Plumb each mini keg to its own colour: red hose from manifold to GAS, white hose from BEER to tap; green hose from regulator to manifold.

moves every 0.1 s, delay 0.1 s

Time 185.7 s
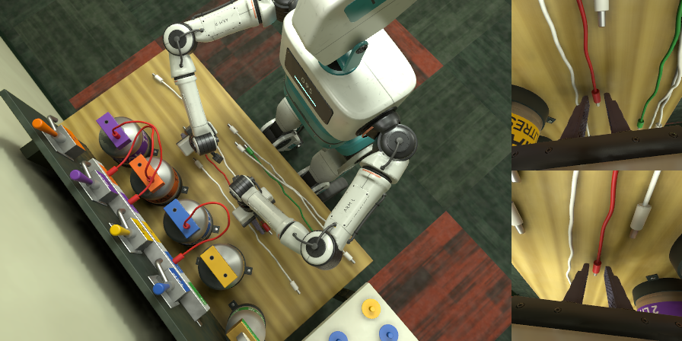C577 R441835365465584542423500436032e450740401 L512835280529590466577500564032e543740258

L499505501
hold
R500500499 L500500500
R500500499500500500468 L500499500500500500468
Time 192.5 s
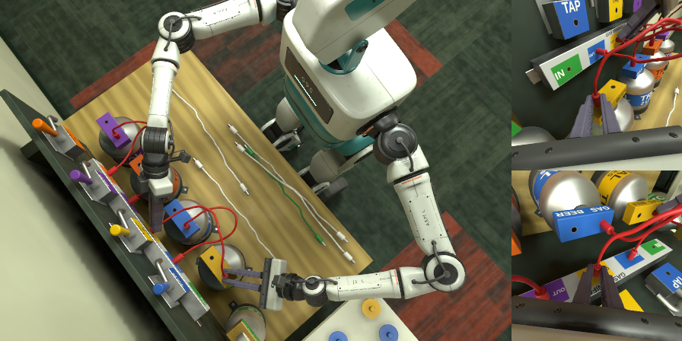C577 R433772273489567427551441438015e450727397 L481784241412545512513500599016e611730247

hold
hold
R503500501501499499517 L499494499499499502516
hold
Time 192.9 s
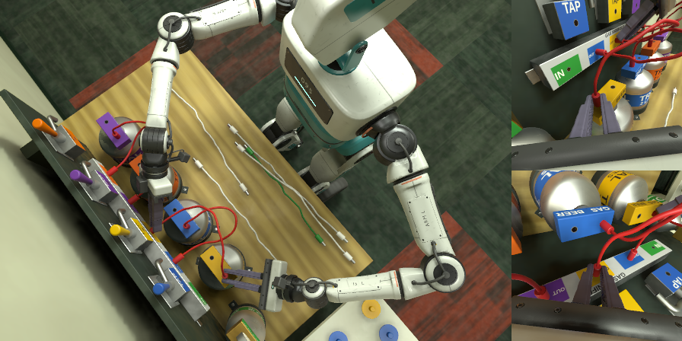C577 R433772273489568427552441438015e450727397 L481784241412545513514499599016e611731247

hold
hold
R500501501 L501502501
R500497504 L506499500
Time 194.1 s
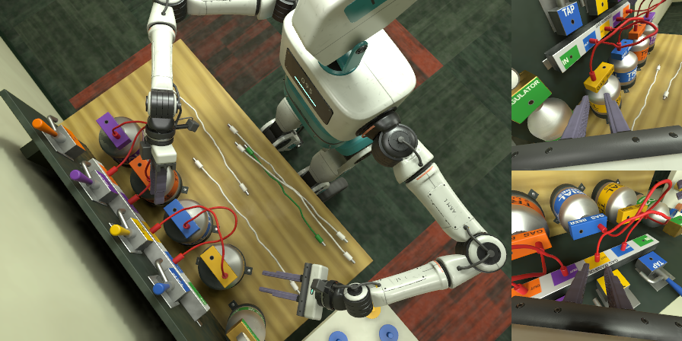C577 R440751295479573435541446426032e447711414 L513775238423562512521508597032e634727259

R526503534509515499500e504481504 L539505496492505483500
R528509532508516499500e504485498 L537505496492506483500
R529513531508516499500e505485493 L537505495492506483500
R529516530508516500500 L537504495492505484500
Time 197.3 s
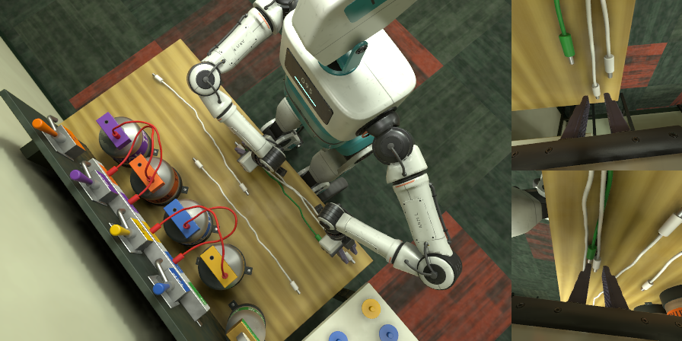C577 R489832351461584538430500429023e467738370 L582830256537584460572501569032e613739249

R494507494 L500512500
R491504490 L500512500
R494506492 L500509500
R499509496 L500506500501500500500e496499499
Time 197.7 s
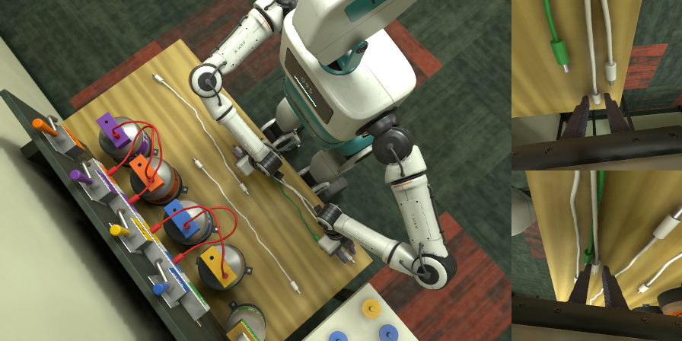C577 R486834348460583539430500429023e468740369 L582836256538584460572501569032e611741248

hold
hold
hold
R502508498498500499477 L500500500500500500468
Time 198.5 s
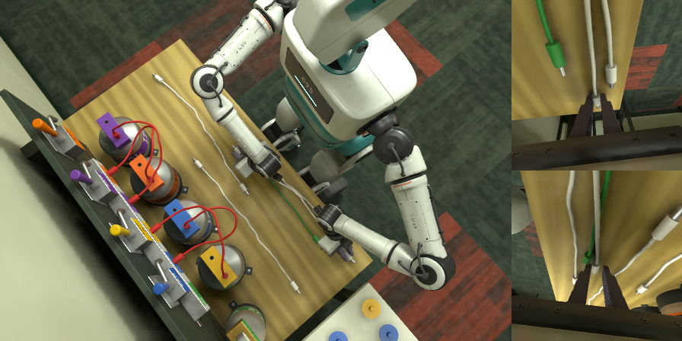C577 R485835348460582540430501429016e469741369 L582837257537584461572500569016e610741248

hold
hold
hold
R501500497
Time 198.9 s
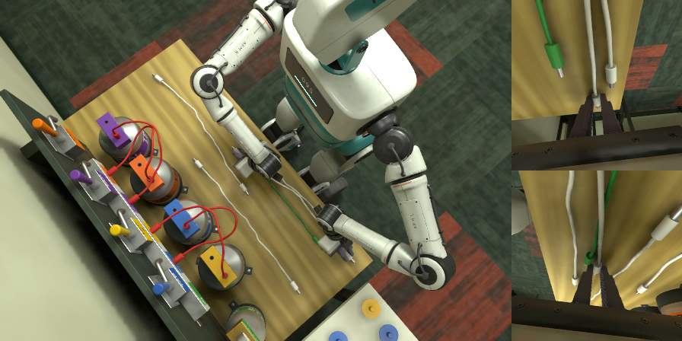C577 R485835348460582540430500429015e469741369 L582837257537584461572500569016e610741248

R498495495
R491495491
R487499487500500500510
R490503490
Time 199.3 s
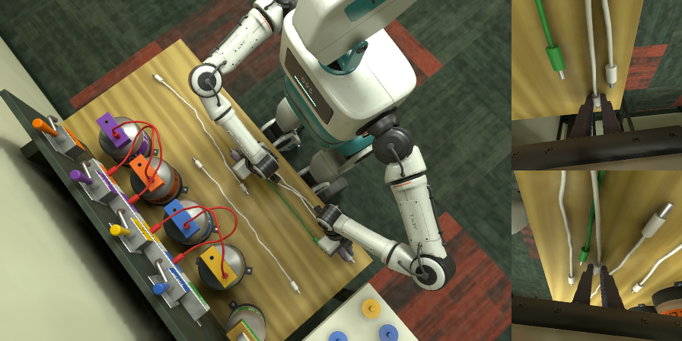C577 R483834345461584538430500429015e468739369 L582836257537584461572500569016e610741248

R495504495
R498503498
R499502499
R500504500
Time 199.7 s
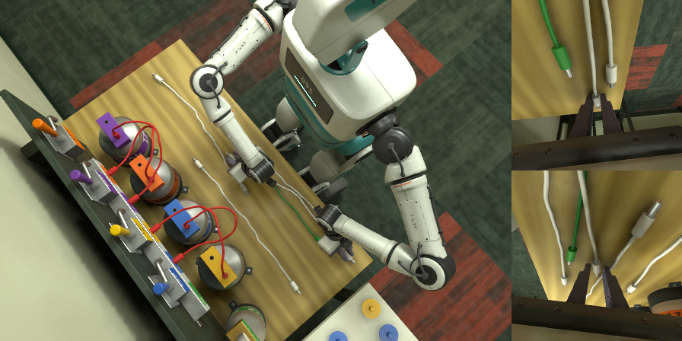C577 R481835343461584539430500429025e469740369 L582836256537584461572500569016e610741248

R500505500 L500500500
hold
hold
R500501500500500500474
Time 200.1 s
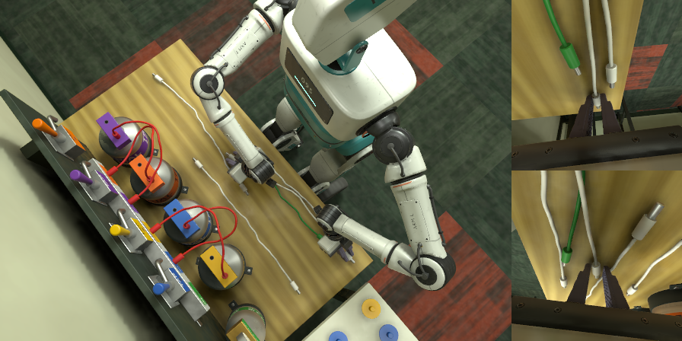C577 R481836343461584538430500429025e469741369 L582836257537584461572500569016e610741248

hold
hold
hold
hold
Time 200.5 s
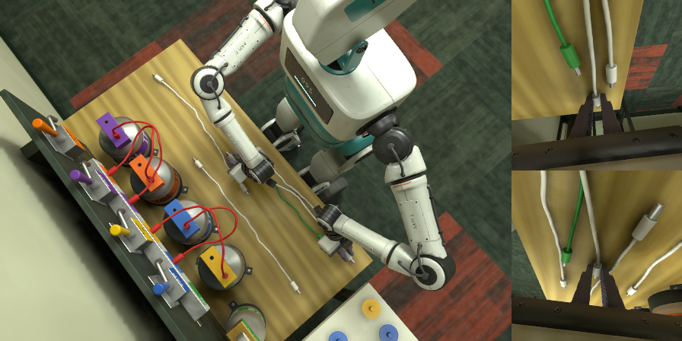C577 R481836343461584538430500429016e469741368 L582836257537584461572500569016e610741248

R500500500
hold
hold
R500500500500500500510
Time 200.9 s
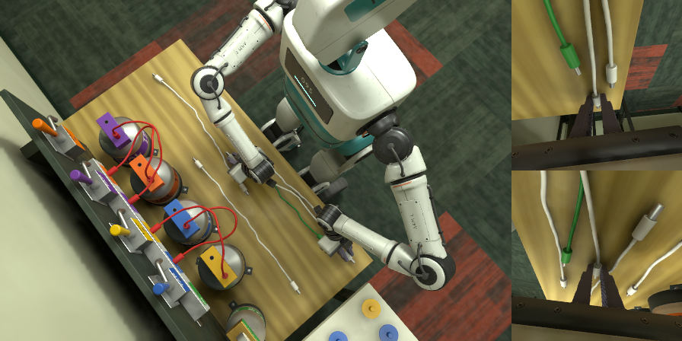C577 R481836343461584538430500429016e469741368 L582836256537584461572500569016e610741248

R500500500500500500506
hold
hold
R501500499
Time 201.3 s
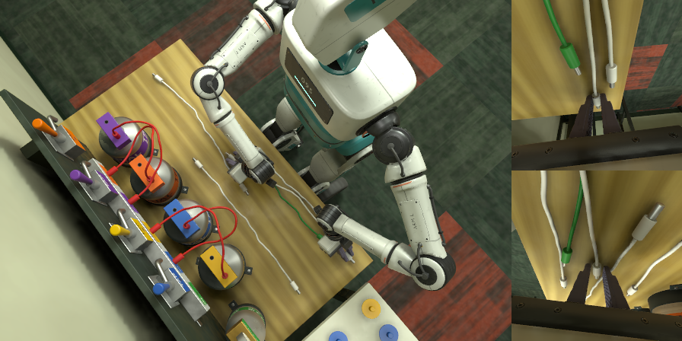C577 R481836343461584538430500429022e469741368 L582836256537584461572500569016e610741248

R502500498
R503500498500500500478
hold
hold
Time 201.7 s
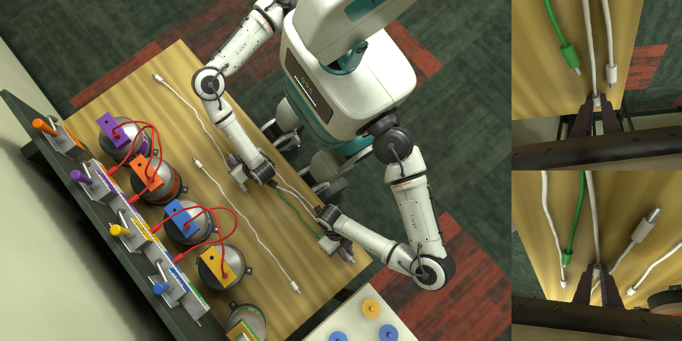C577 R482836342461584538430500429016e470741368 L582836256537584461572500569016e610741248

hold
hold
hold
R501493499 L499493501
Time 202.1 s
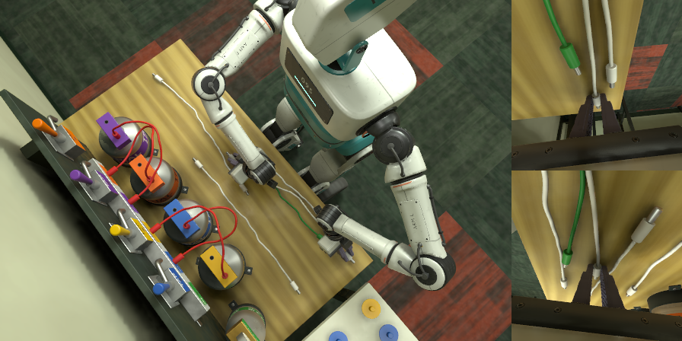C577 R482836342461584538430500429016e470741368 L582836256537584461572500569016e610741248

R501484498499500500500 L497484502
R502471497498498500500 L490472503501498504500
R501459496496494500500 L481462502503496507500
R500452494493490500500 L472461502505495511500
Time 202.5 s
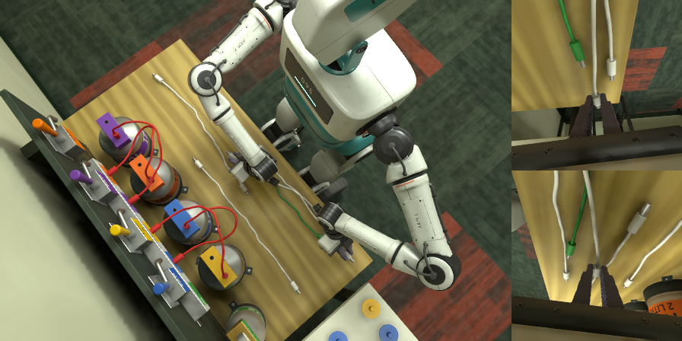C577 R482824340459585533433497426016e467732369 L577825257534587464570503571016e615736249

R500451494492487500500 L466463502505494514500
R499453494491485501500 L463467501506493516500
R498456494491485501500 L463470500507492517500
R499458494491485500500 L463472500506492517500
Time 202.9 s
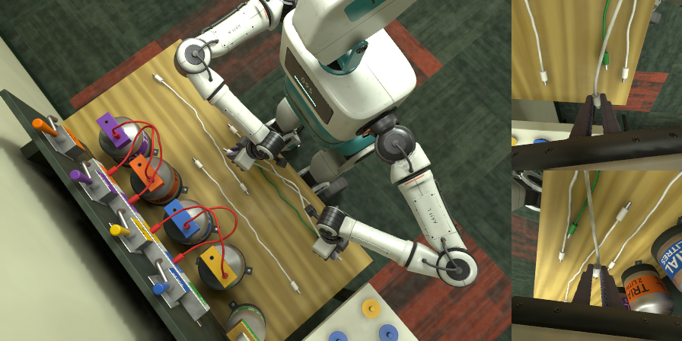C577 R482803338454588511451485414016e461716377 L561810258515596475560511579016e621730251

R499458494490485500500 L463472500506493516500
R498458494490485501500 L463472499506493516500
R498459493490485501500 L463473499506492517500
R497461491490484500500 L463474499507492517500
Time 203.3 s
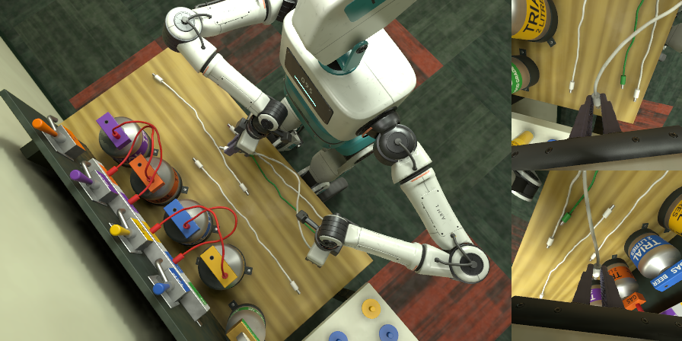C577 R482784335453587486473470408016e457704389 L545797258493599484547517587016e623727252

R493463489490484500500 L463475499507493516500
R489465486490485501500 L463476499506493516500
R486467483490485501500 L462478499506493517500
R483470479490485500500 L462479499506492517500
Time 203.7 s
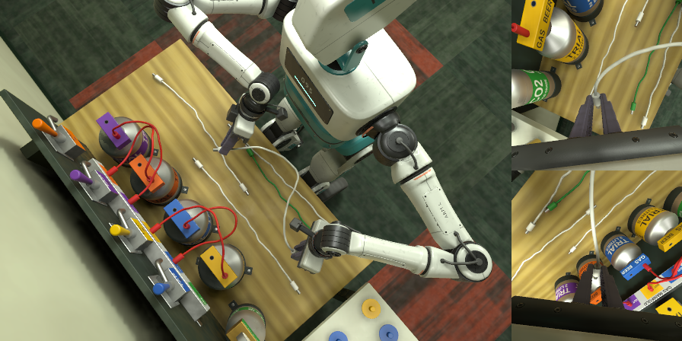C577 R477769329459583462495456410016e452699407 L528787257470595492533518593016e623726252

R479473476490485500500 L463480499506492517500
R474475473489484501500 L463482499506493517500
R472477470489484501500 L464483498507493517500
R469479467489485500500 L464483498507492517500
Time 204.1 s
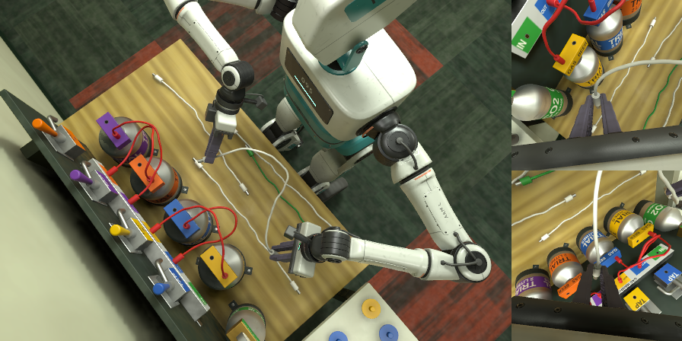C577 R467757317471575441516443419016e449704422 L512778257448585496517515597016e622727251

R466481465490485500500 L463484498506492516500
R465483464490484501500 L463484498506493516500
R465484463489484501500e497515501 L462485498506493517500
R467488461489486501500e497515491 L458488496506492517500
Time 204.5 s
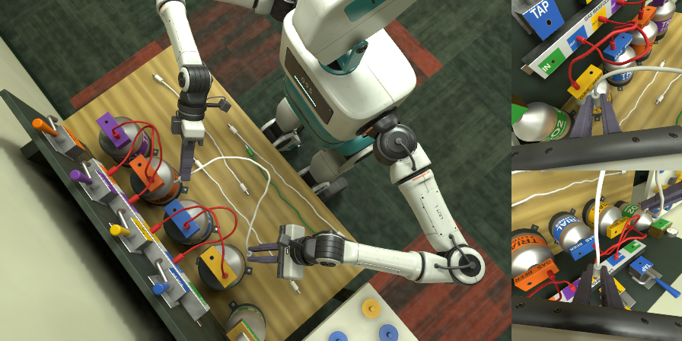C577 R452749301487565425533432435016e447712425 L495771256429570496503508600016e618728250

R470493458491488501500 L455493496506493516500e478504491
R476502457493491501500 L455504497505495513500e472506491
R483509460495494500500 L458513497503496509500e468509491
R492512470498497500500 L470516498e472511494
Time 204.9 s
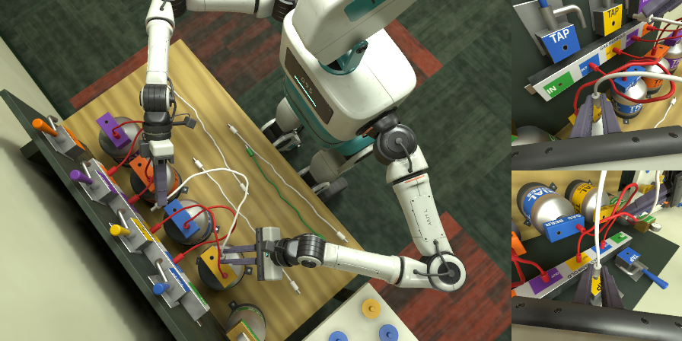C577 R441749285497557418542426447016e446717417 L478771254418557495494500600016e610730247

R498510481 L483511499e483508497
R502505491 L494506499e492504499
L498502499e499500499
hold
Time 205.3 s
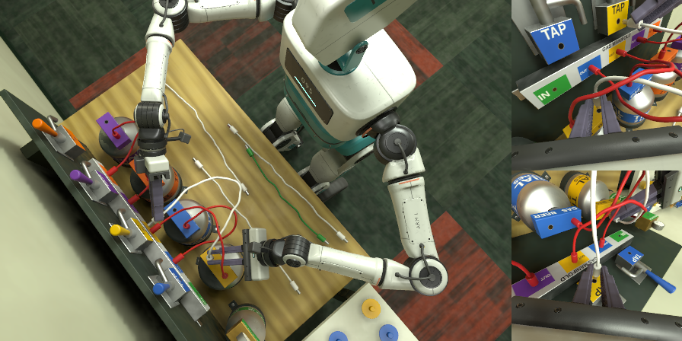C577 R440752278498556417543426449016e447721409 L471776254417555494493500600016e601733245

hold
hold
hold
hold
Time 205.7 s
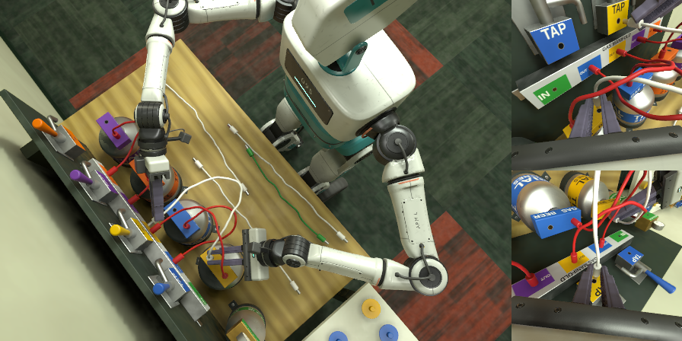C577 R440752278498556417543426449016e447721409 L471776254417555494493500600016e601733245

R501501500
hold
hold
hold
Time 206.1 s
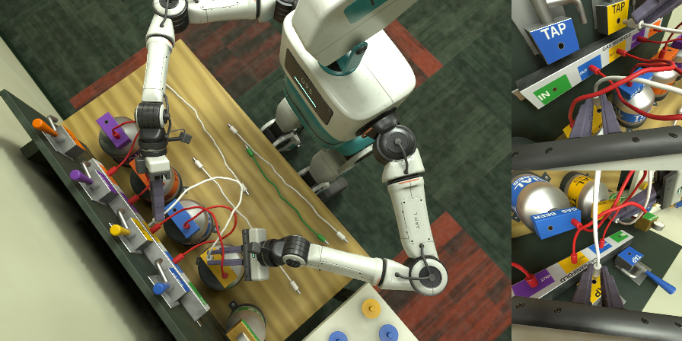C577 R440752278498556417543426449016e447721409 L471776254417555494493500600016e601733245

R495499497 L500506501
R491499494 L500511501
R492500493 L500511500
R493500494 L500509499
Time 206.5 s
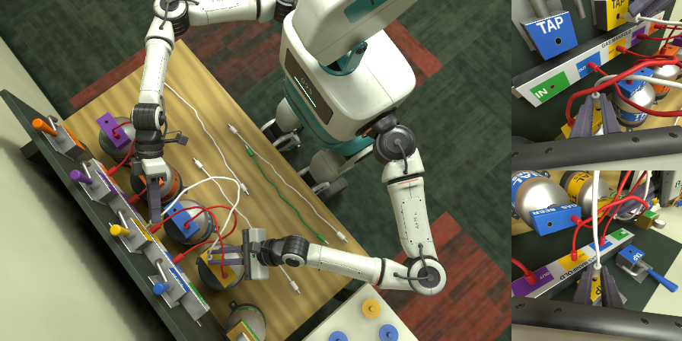C577 R437752276499556417543426449016e447722406 L471779254417555494493500600016e601734245

R492500495499501500500 L501510500
R489500494499502501500 L502515500501500498500
R483499491499503501500 L502521501501500497500
R475498489499504501500 L504530501501500496500
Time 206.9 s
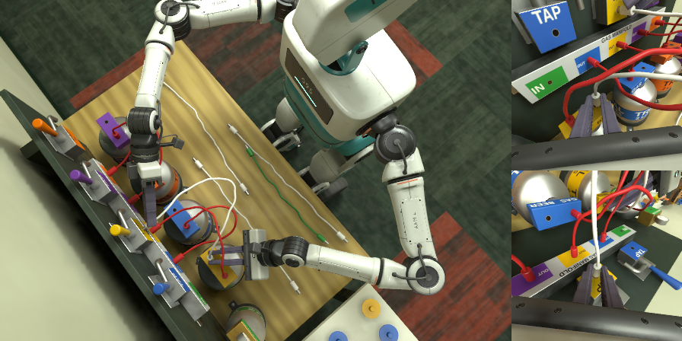C577 R434752273498556417542426448016e448723403 L471783254416555494493500600016e601736245

R474497490498504502500 L505532501502499495500
R472497490497506503500 L505534501503499492500
R471497489496508504500 L505534501503500489500
R471498489495509505500 L505535502503500488500
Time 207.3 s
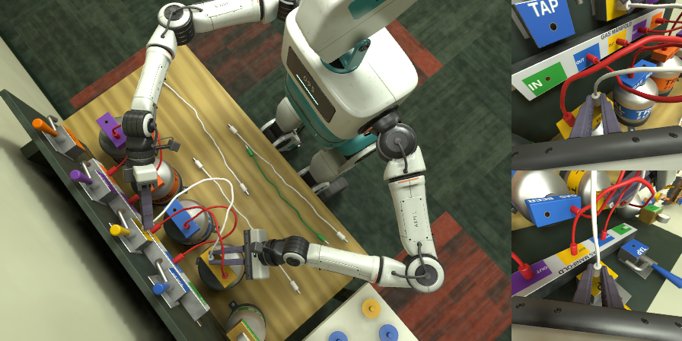C577 R433752273498557418542426448016e449724400 L471784254416553494493501600016e600737245

R471498489495509505500 L505535502503500487500
R473498489495509505500 L504533502503500487500
R482499493497505503500 L503524501503500490500
R492499497498501501500 L502513500502500495500
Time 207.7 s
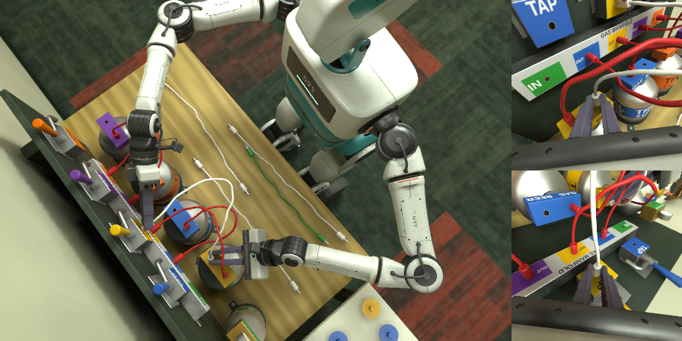C577 R433752273495555417542426448016e449723401 L471784254417556494493501600016e599736245

R498500499500498499500 L501504500501500499500
R503500501501497499500 L500496500500500502500
R504500501501498499500 L499495500
hold
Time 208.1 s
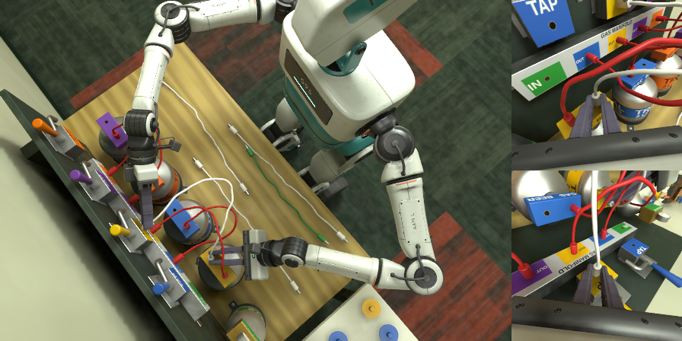C577 R433752273498556417543425449015e448723403 L471784254417555495493500600016e601736245

L499495500500500502500
hold
hold
R504500501501498499516 L499495500500500502516
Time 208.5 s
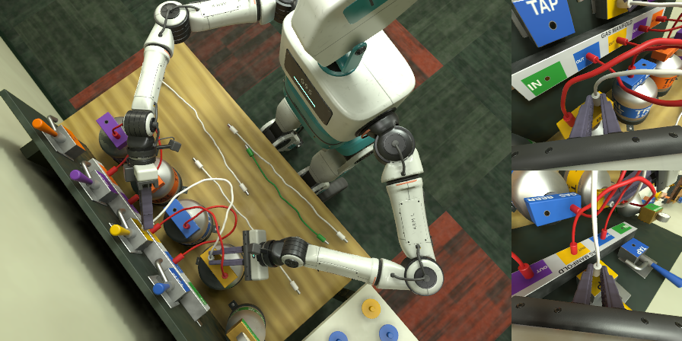C577 R433752273498556417542425449015e448723403 L471784254417555495493500600016e601736245

Re500496499
hold
R504500501500499500500
R500502502 L503503500
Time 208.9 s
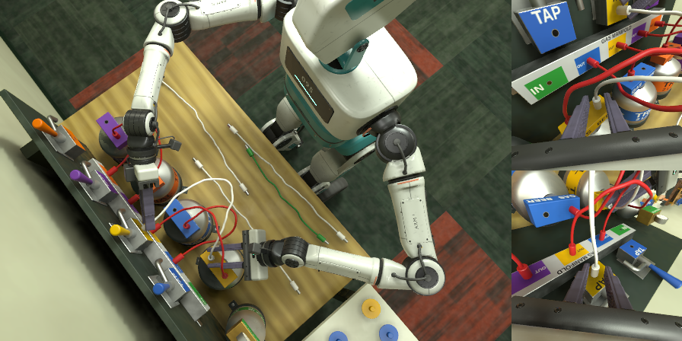C577 R434752273499556417543426449031e448722403 L471782254416554495494500600032e601735245

R499496505 L504496500500501500500
R499488511 L509488500499503501500
R500482523501502500500 L520479500498507501500
R503480534503505500500 L530474499497510499500
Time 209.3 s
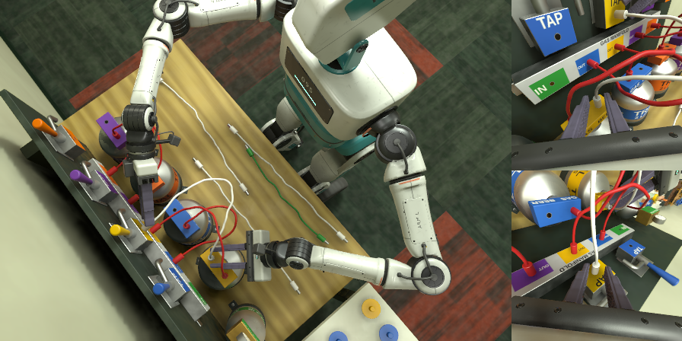C577 R434747279498557418542426448031e447719408 L475777253415553498499501600032e607731246

R510490543505510501500 L538475497495512496500
R517503548507513501500 L543483495492513492500
R522514547508514501500 L543490495491514490500e528496512
R523521545509515501500 L542495495491513489500
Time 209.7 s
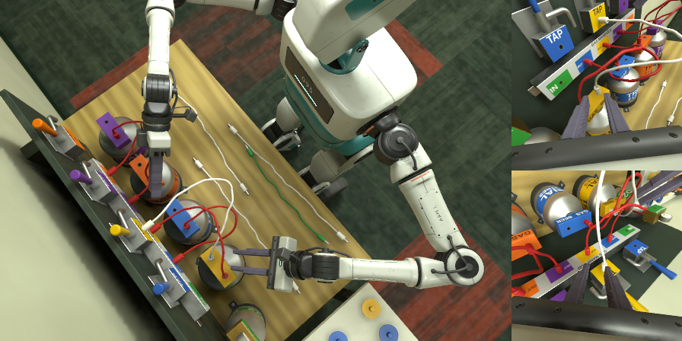C577 R440747299483563425533432435031e447711424 L493769252421561507518511598032e621727251

R524525544510516501500e504487515 L542497494491512488500
R525526543510516501500e504486506 L542499493490512487500
R524528542511516500500e503489498 L542503493490511487500
R523529541511517500500e502491490 L542506495490510487500
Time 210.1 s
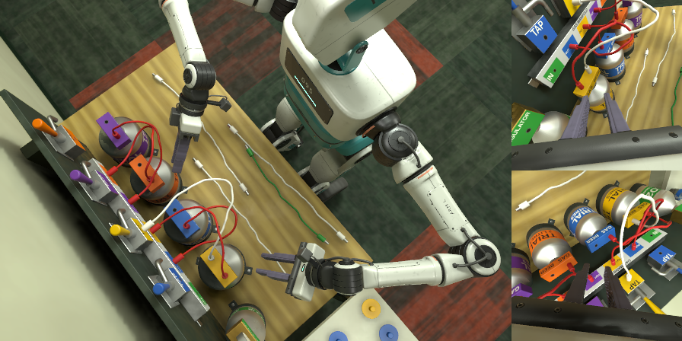C577 R451758318465573441516442420031e448706428 L512768249435575510537520591032e629726255

R522530539511517501500e501493482 L542510497491510486500
R522531537511516500500e501495476 L542515498491509485500
R520533534511516500500e501497471 L541521501491508484500
R518534532511516499500e502501466 L541526504492507483500
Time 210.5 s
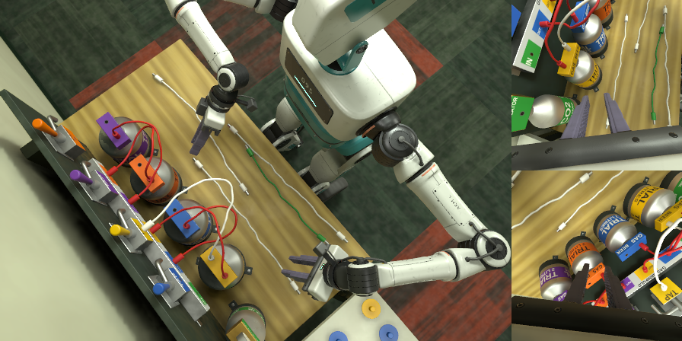C577 R460771334452579463495455411031e449704419 L530774249454588506554522581032e634725259

R517535529511516499500e502505464 L541530506493506483500
R516535526511516499500 L540534508493505483500
R514536524511516498500 L539538510493504483500
R513537523511515498500 L538540512493503483500
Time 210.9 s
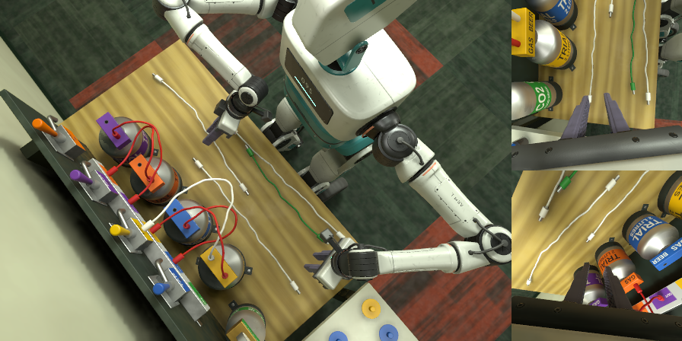C577 R467787346448584488472470409031e450708403 L548789252478598499565516574032e637724261

R514537522511515498500 L538540513493503482500
R514536522511516498500 L538540513493503482500
R514536522511516498500 L537540513493503483500
R514536522510515498500e507526479 L537540514493503483500
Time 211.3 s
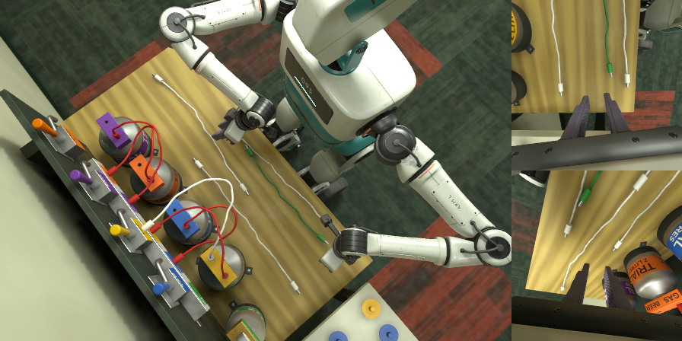C577 R472801355449585512453484413031e452716393 L562805257501599490571507570032e636724261

R515537521510515499500e510516476 L535540516492502483500
R515538521510515499500e511519477 L530539518491501484500
R514538520510514500500 L520535522491500487500
R514537518509512501500 L509529526491499491500e451535481
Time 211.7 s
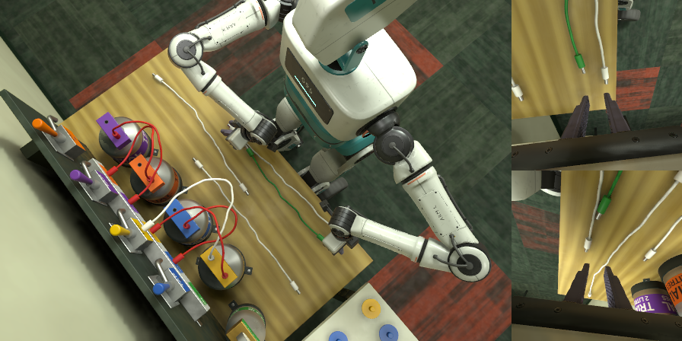C577 R479818364456582536434498425031e456726383 L577822265525594477573497568032e626729254

R510527511506507503500 L499518522492498496500
R505517505503502504500 L494508514495498499500
R502508501 L496503508
L498501502
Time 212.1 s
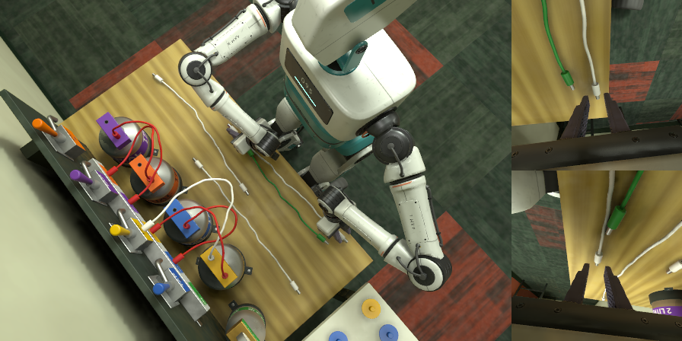C577 R482829369456576547427500431031e462738377 L576829274531590469571500570032e608742247

L500500500500500500500
hold
L500500500
hold
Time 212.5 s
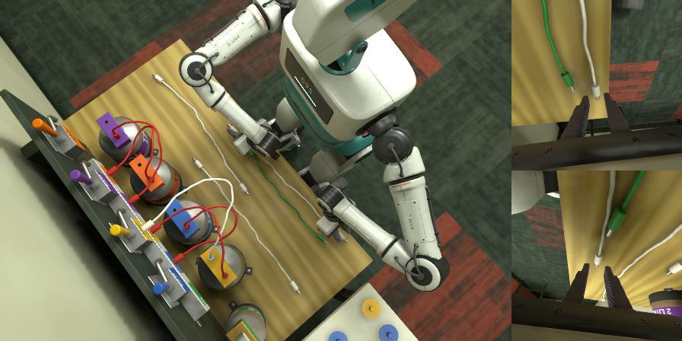C577 R482829369456577547427500431031e461738377 L576829274531590469571500570032e607742247

hold
R499500500
hold
hold
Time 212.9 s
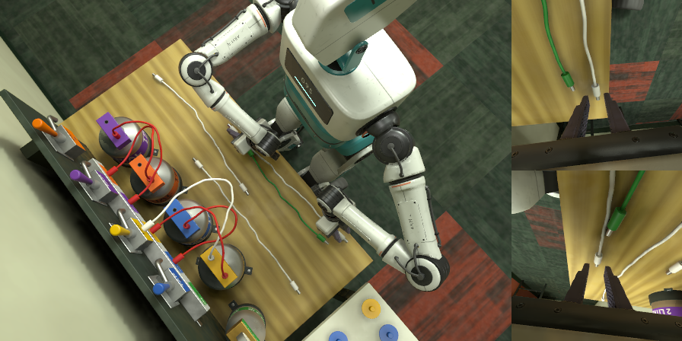C577 R482829369456577547428500431031e461738377 L576829274531590469571500570032e608742247

hold
R501503500 L500504500
R501507499 L500508501
R502512498 L500512501
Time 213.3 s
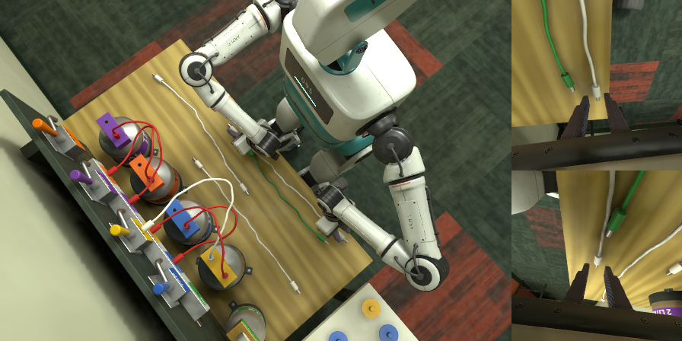C577 R482830368456577547427500431031e462739377 L576831274531590469571500570032e607743247

R502516497 L500515500
R501514498 L500514500
R501510499 L500509500
L500504500
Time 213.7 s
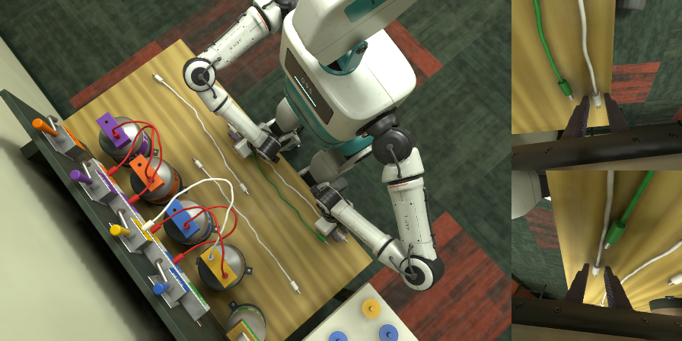C577 R483836368456577547427500431031e464743375 L576836274531590469571500570032e605745248

R500501500
hold
R499500500500500500468 L500500500500500500468
hold
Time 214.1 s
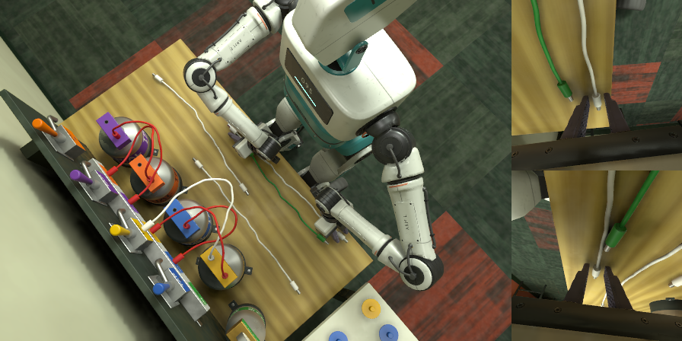C577 R483836368456577547427500431031e464743375 L576837274531590469571500570032e605745248

hold
hold
hold
hold
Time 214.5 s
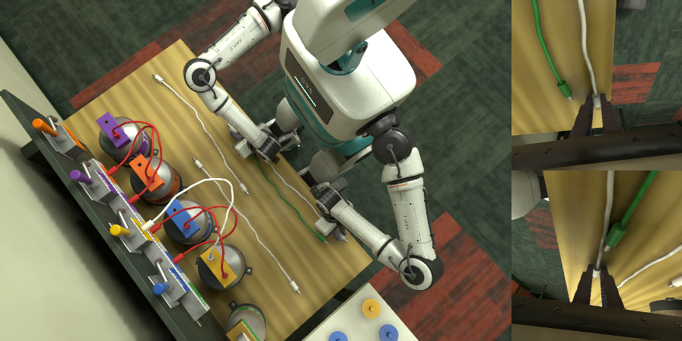C577 R483836368456577547427500431015e464743375 L576837274531590469571500570016e605746248

hold
hold
R501493499 L494498498501501501500
R502484496499501500500 L487496494501503501500
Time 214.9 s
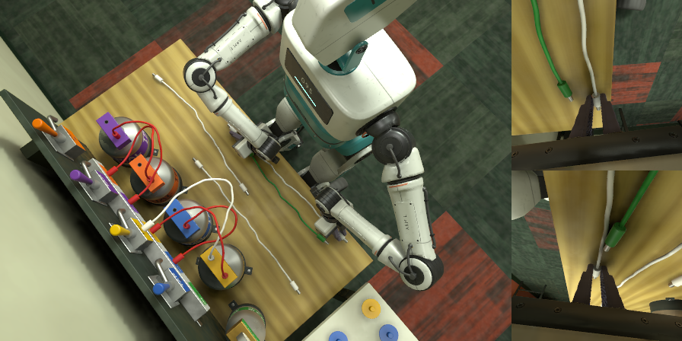C577 R483835367456577547428500431015e463742375 L575837273530590469572500570016e605745248

R503472492496503500500 L477492489501506500500
R504463488492505499500 L467488485502509500500
R504461486488507498500 L462482481503512501500
R505464486485508497500 L461478478502515502500
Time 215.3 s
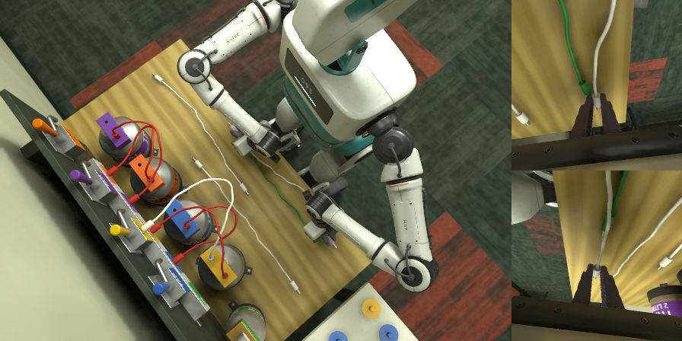C577 R484820363460583540423493437015e459732379 L562831267526591468580498559016e601743246

R505468487484508497500 L464474477501516503500
R504471487484508497500 L468472478500517504500
R504473487484509497500 L473471479500517504500e508482499
R504473487484509497500 L476470480499517504500
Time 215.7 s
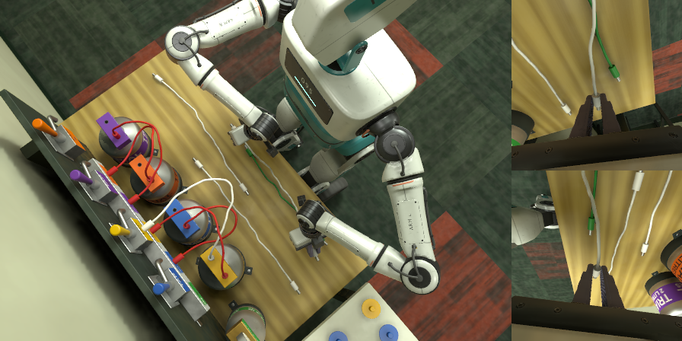C577 R486807357468592522415483450015e453722389 L548819257512593464593502537016e603737245

R504473487484508497500 L479470481499517504500
R504473487484508497500 L482470482499517504500
R504473487483508497500 L482469482499517504500
R503472487483508497500 L482469483499517504500
